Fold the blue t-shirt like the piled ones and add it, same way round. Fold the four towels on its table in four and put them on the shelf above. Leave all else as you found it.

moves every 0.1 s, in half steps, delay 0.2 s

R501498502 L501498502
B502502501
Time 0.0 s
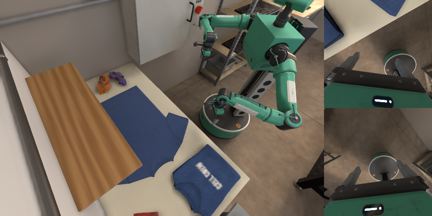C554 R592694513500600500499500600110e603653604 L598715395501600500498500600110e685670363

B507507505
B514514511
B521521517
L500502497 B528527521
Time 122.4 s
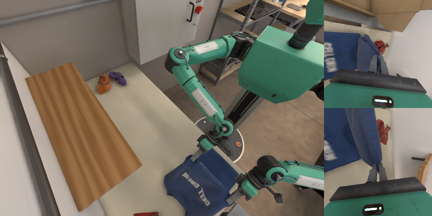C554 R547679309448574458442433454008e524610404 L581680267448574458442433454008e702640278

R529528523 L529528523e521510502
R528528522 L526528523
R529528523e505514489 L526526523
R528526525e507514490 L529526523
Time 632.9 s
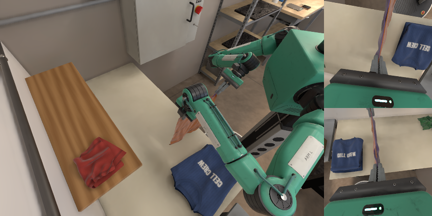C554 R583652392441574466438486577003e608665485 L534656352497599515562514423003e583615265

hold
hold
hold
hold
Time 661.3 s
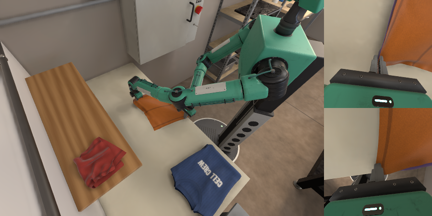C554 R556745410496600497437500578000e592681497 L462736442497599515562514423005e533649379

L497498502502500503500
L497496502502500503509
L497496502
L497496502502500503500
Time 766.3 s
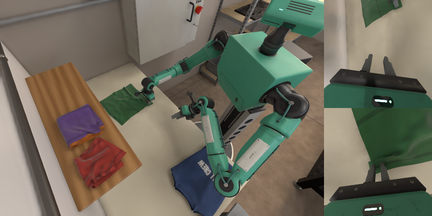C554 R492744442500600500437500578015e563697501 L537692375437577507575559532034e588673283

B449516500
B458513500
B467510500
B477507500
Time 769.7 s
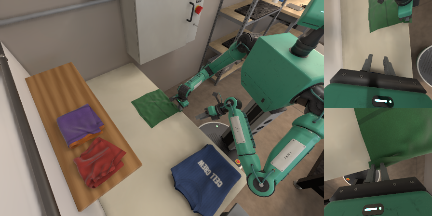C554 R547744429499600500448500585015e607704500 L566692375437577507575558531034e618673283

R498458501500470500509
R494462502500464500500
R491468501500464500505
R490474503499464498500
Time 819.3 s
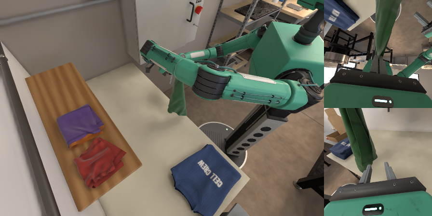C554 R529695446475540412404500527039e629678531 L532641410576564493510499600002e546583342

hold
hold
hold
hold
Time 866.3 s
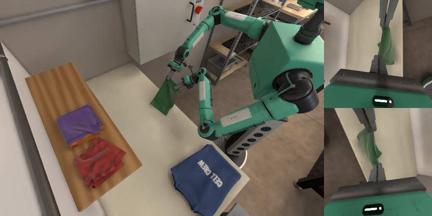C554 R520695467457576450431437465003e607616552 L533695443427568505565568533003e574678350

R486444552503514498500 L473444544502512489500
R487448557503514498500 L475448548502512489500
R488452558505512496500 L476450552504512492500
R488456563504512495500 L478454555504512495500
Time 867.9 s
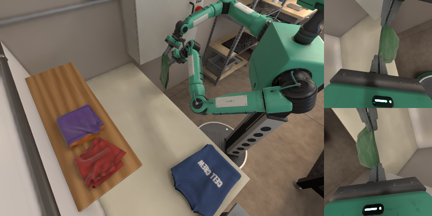C554 R514672502453581465420444480003e621604562 L521672476440577523580556520003e563661376

Re507558500
Re505560496
Re505564494
R500496497e503562490
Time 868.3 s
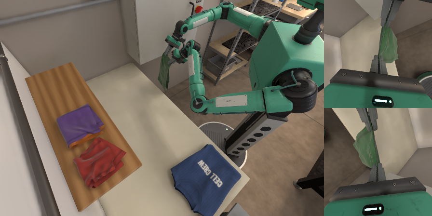C554 R514672502453581465419444480003e624617562 L521672476440577523580556520003e564661376

Re502558489
R502498499501502502500e502560486
Re503564483
Re499564478
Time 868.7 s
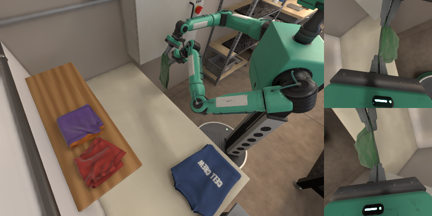C554 R514672502453581465419444480003e625630560 L521672476440577523580556520003e564661376

R500496497e497566475
Re496566471
Re495568466
Re492568461
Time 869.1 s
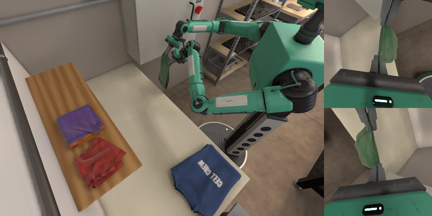C554 R514672502452581465420444480003e626643556 L521672476440577523580556520003e564661376

R502498499e491566457
Re489566451
Re489556454
hold
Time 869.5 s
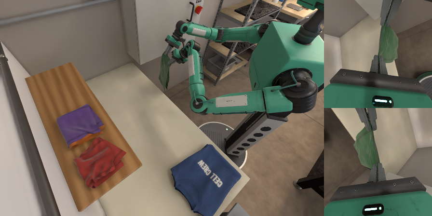C554 R515671502453581465420444480003e625658547 L521672476440577523580556520003e564661376

hold
hold
R502498499
hold
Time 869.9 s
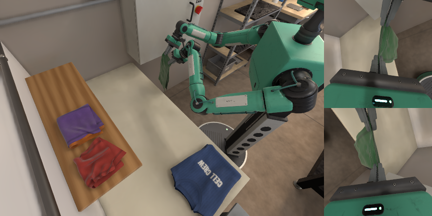C554 R515672502453581465420444480003e625661544 L521672476440577523580556520003e564661376

hold
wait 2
R502496499
R502490499 L502490496
R502478499e495484496 L502478496e497478502
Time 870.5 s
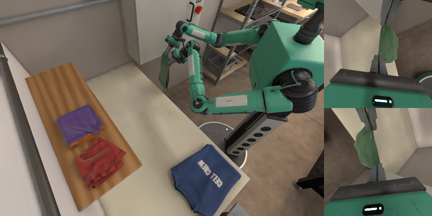C554 R514672502453581465420444480003e625661544 L521672476440577523580556520003e564661376

R502464499e496468495 L502464496e498462501
R502450496e495456496 L504452495e500452503
R502442496e492452499 L504444495e498450504
R502446499e493452500 L502446496e498452504
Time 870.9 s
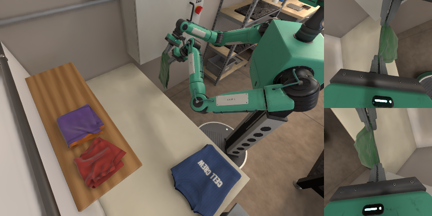C554 R514668502453581465420444480003e624658544 L521668476440577523580556520003e563657376

R502456499e497456500 L500456497e500456503
R502456499e496456498 L502456496e500456503
R500454497e496456498 L502454496e500456503
R502452496e494456499 L502454496e500456503
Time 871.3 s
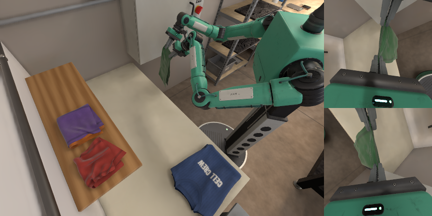C554 R515656502453581465419444480003e624646544 L521656476440577523580556520003e563645377

R502456496e496458498 L502458496e500458503
R502458499e496458498 L502458496e500458503
R502458499e496458498 L502458496e500458503
R502458499e496458498 L502458496e500458503
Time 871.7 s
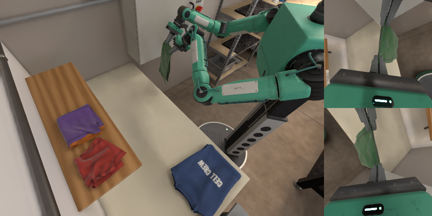C554 R514647502452581465420444480003e624637544 L521647476440577523580556520003e563636377

R502466496e498460497 L502466496e502460499
R502480496e500474497 L504480495e502474499
hold
L502498496
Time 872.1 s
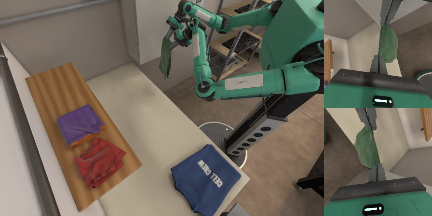C554 R514639502453581465419444480003e625629544 L521640476440577523580556520003e563628376

hold
R502496499
hold
hold
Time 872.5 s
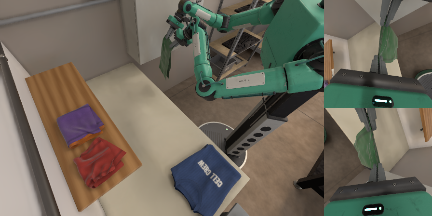C554 R514639502453581465420444480003e625630544 L521640476440577523580556520003e563628376

B505500503
B512501509
B519502515
B526503520
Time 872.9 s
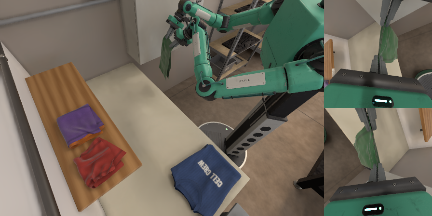C554 R512639501453580464420444479003e621630544 L520639475440577522580557521003e561628375

B533504526
B539505531
B543506534
B547507537
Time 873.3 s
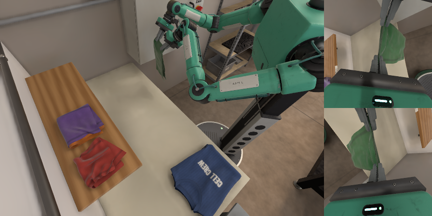C554 R491639489456581461422444473003e597630540 L500640464439577518578556527003e551628368

B551507540
B553507542
B554507543
B555507543
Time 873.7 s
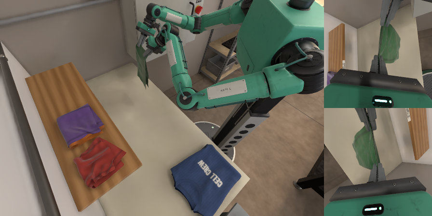C554 R462639468461581456425444464003e561629531 L474640444437577510575556535003e535628355

B553507541
B551507540
B547507538
B544506535
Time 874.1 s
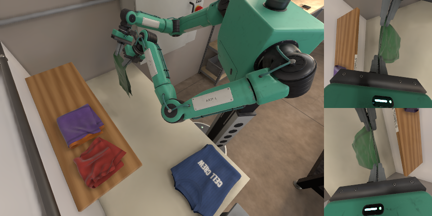C554 R432640443466581452430444455003e524629517 L447640420436577503570556544003e520628339

B539505531
B534504527
B528503522
B521502516
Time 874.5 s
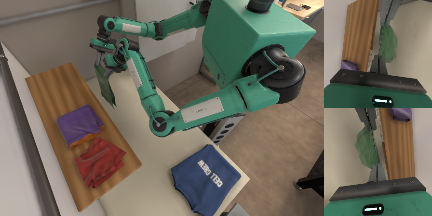C554 R413639420471581449435444449003e497629504 L430640399436577497565556551003e510628326

B513502510
hold
hold
hold
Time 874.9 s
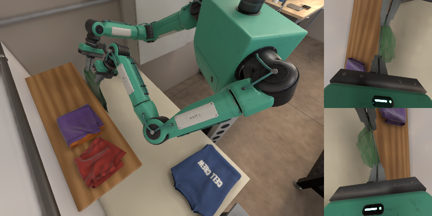C554 R406640412473581448436444447003e488629499 L424640392437577494563556553003e506628321

hold
hold
hold
hold
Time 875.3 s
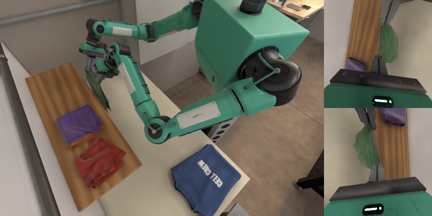C554 R407639413473581448436444447003e488629498 L425639392436577494563556553003e506628321

hold
hold
hold
hold
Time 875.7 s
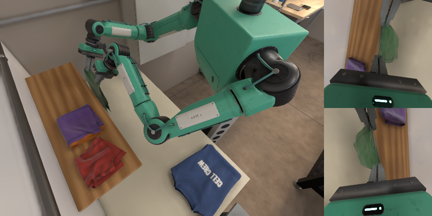C554 R407639412473581448436444447003e488629498 L425639392436577494563556553003e506628321

hold
hold
hold
hold
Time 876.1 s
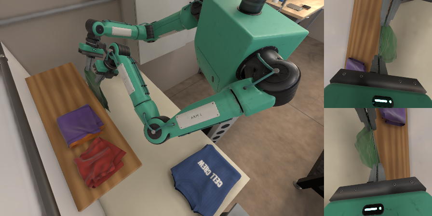C554 R407639412473581448436444447003e488629498 L425640392436577494563556553003e506628321

hold
hold
hold
R503498498
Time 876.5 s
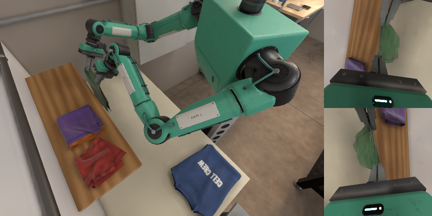C554 R407639412473581448436444447003e488629498 L425640392436577494563556553003e506628321

hold
hold
hold
hold
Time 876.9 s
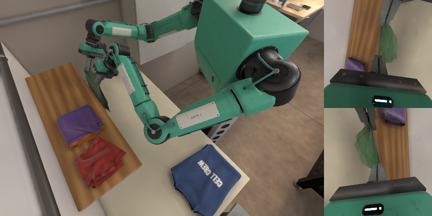C554 R407639412473581448436444447003e488630498 L425640392436577494563556553003e506628321

hold
hold
hold
hold
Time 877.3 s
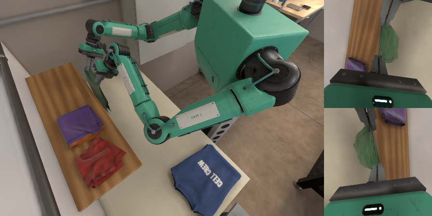C554 R407639412473581448436444447003e488630498 L425640392436577494563556553003e506628321

hold
hold
hold
hold
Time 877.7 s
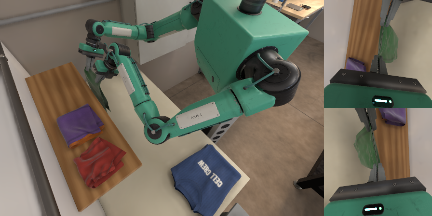C554 R407639412473581448436444447003e488630498 L425640392436577494563556553003e506628321

hold
hold
hold
hold
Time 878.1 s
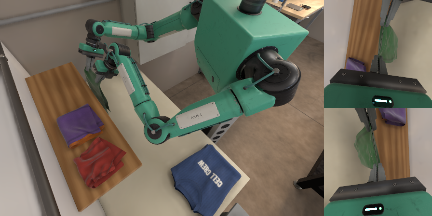C554 R407639412473581448436444447003e488630498 L425640392436577494563556553003e506628321

hold
hold
R490502490502500499500 L487504489502500499500
R476508480503502498500 L470510479503500498500
R467508475503502498500 L460508472502502496500
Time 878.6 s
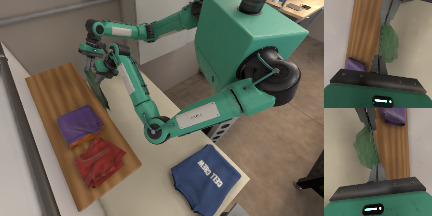C554 R407639412473581448436444447003e488630498 L425640392436577494563556553003e506628321

R465502471503502498500 L460502472502502496500
R466498473503500498500 L464498474505500496500
R467496475505500496500 L468498473505500496500
R467496475 L467496472503500498500
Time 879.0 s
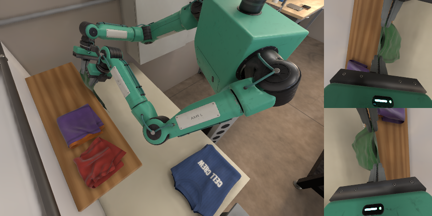C554 R399641407474583450434447446003e481628489 L416641386439579496566553554003e505626319

R466494470503500498500 L467494472503500498500
R466492470502500496500 L468492469502500496500
R466486470 L468488469
R469480471502502499500 L469480471502500499500
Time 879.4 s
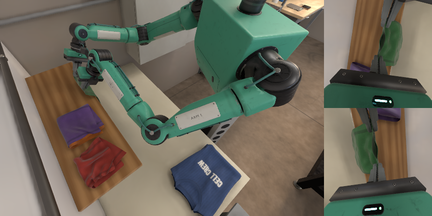C554 R391641401477585452433450445003e474624479 L408641381441581498567550555003e503623318

R472476471 L473476473
R473474473503500500500 L473472473502500499500
R473472473 L473470473
R471470474502500499500 L473472473502500499500
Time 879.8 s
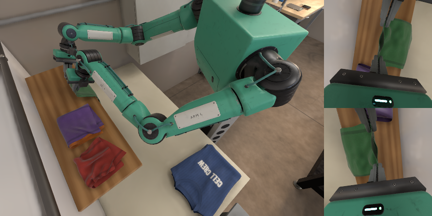C554 R384637395478585453432452445003e469618471 L401638375442582499568548555003e501618318

R471472474 L473472473
R473470473 L473472473
R473472473 L473472473
R471470474500500503500 L471470474500500503500
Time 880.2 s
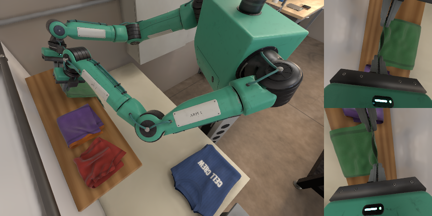C554 R377632390479586453432453444003e465611462 L394632369443582500568547556003e498612318

R473470473498500504500 L474468474498500504500
R474468474 L473468473
R474468474498500504500 L473468473498500504500
R472468475 L474468474
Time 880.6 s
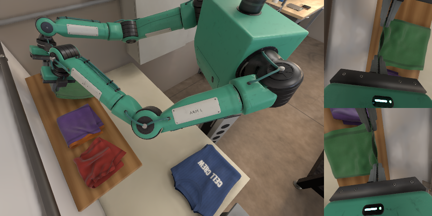C554 R371626385478585453432452444003e462605456 L388627364442582499568549555003e496608318

R474468474500500503500 L474468474
R476466473500502503500 L476466473498500501500
R478468476498502504500 L478468476498500504500
R488478487500500503500 L489478485
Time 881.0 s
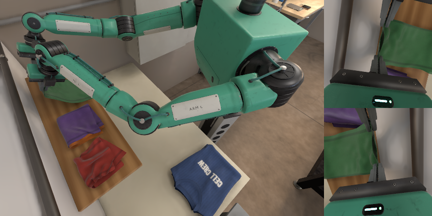C554 R364619379477584451433450445003e459593444 L380620358441581498567550555003e493599319

R499490496
hold
hold
hold
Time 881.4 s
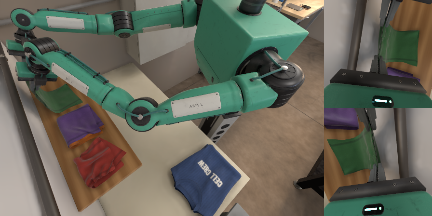C554 R360616376476584451434449445003e459589440 L378616356440580498566552554003e493597319

hold
R509496499
R512496499 L505498496
hold
